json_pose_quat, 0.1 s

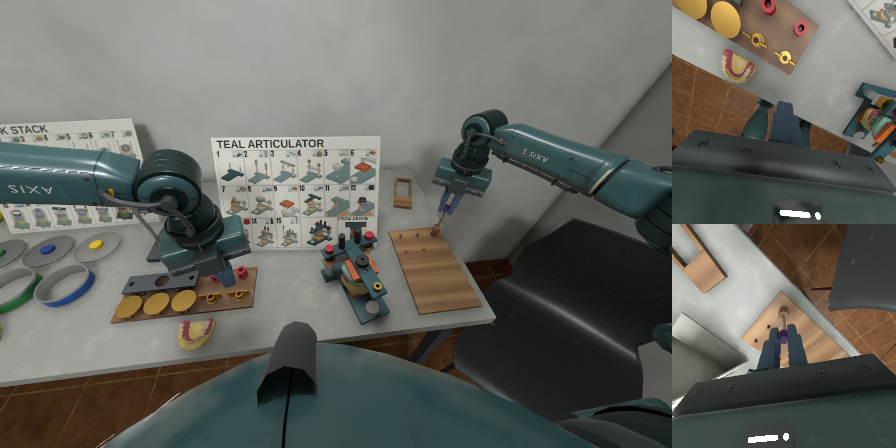R 529 -355 111, 0 2 -100, -58 -81 -2, 11. L 365 147 152, 0 0 -100, 27 -96 0, 0. Base. Head -8 46. Camera 109 -11 533, 69 -10 -72, -14 -99 0
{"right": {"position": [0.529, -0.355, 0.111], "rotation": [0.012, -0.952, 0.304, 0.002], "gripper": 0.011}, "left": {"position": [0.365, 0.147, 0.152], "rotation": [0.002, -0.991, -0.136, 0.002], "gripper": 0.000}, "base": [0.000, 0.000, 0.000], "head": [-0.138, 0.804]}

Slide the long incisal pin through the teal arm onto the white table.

{"right": {"position": [0.529, -0.355, 0.121], "gripper": 0.000}, "left": {"position": [0.365, 0.148, 0.152]}}
